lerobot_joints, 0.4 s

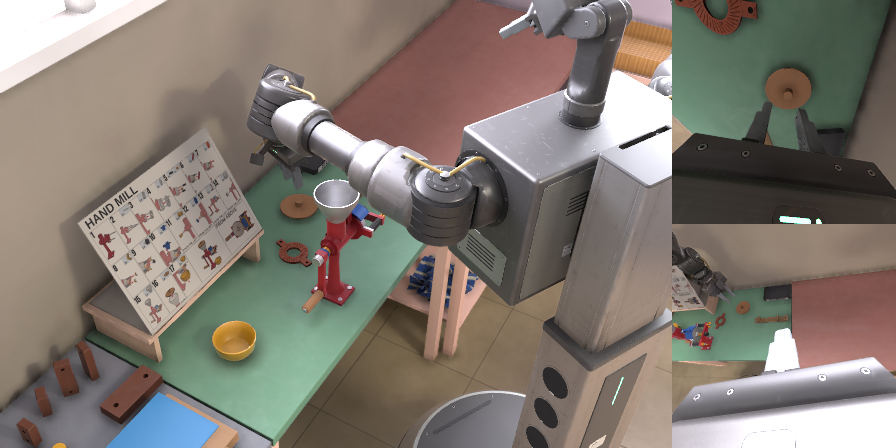R joints 110 66 -76 131 -67 1 -55, 512 -273 1112, 61 45 -65, 60 -80 0, 0. L joints 93 18 -119 59 -58 24 52, 659 208 792, 1 -19 -98, 100 9 0, 34. Torso joints 658. Base. Camera -634 892 1908, 64 -40 -65, -53 -85 0
{"right_j1.pos": 110.0, "right_j2.pos": 66.3, "right_j3.pos": -76.2, "right_j4.pos": 130.7, "right_j5.pos": -66.5, "right_j6.pos": 1.1, "right_j7.pos": -55.0, "right_grip.pos": 0, "left_j1.pos": 93.1, "left_j2.pos": 17.6, "left_j3.pos": -119.0, "left_j4.pos": 58.7, "left_j5.pos": -57.9, "left_j6.pos": 24.0, "left_j7.pos": 52.0, "left_grip.pos": 31, "t1.pos": 658.3, "forward.pos": 0.0, "left.pos": 0.0, "turn_left.pos": 0.0}

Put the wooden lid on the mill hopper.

{"right_j1.pos": 110.0, "right_j2.pos": 66.3, "right_j3.pos": -76.1, "right_j4.pos": 130.7, "right_j5.pos": -66.5, "right_j6.pos": 1.1, "right_j7.pos": -55.1, "right_grip.pos": 0, "left_j1.pos": 89.3, "left_j2.pos": 14.3, "left_j3.pos": -120.3, "left_j4.pos": 52.0, "left_j5.pos": -55.5, "left_j6.pos": 25.2, "left_j7.pos": 49.7, "left_grip.pos": 31, "t1.pos": 658.4, "forward.pos": 0.1, "left.pos": 0.0, "turn_left.pos": 0.0}
